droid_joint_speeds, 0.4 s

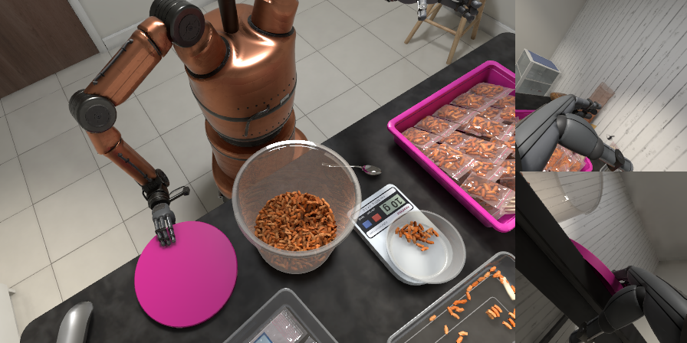R joints 77 77 14 91 -69 -88 -13, 413 -481 -24, 90 -15 -42, 41 -9 91, 81, tips 13 -11 103, 18 90 104, 4 91 105, -11 90 102. L joints -8 6 1 132 28 -55 51, 536 190 450, 91 -40 -3, -40 -91 0, 81, tips 13 10 103, 18 -89 104, 3 -89 105, -11 -90 102. Torso joints 75. Camera 834 -379 866, -45 20 -87, 54 84 -9

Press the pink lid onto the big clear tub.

[0.08, -0.04, -0.06, 0.10, -0.07, -0.08, -0.02, 0.00, 0.000, 0.000, 0.000, 0.000, 0.000, 0.000, 0.000, -0.003, -0.001, 0.000, 0.000, 0.000, 0.00, 0.00, 0.00, 0.00, 0.00, 0.00, 0.00, 0.00, 0.000, 0.000, 0.000, 0.000, 0.000, 0.000, 0.000, 0.000, 0.000, 0.000, 0.000, 0.000, 0.000]
